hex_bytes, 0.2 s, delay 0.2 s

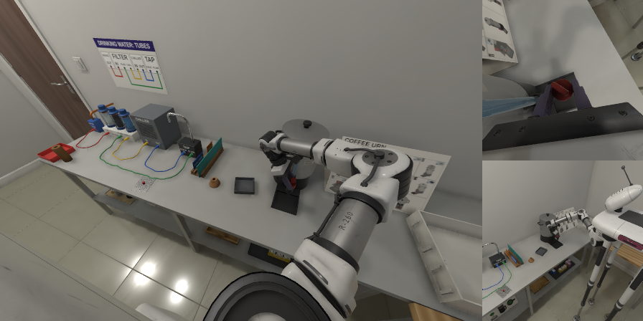R 221 554 452, 50 82 -29, -50 0 -86, 36. Base. Camera 715, 0 68 74, 100 0 0

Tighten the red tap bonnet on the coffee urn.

8057FA7F8800800800939800800800
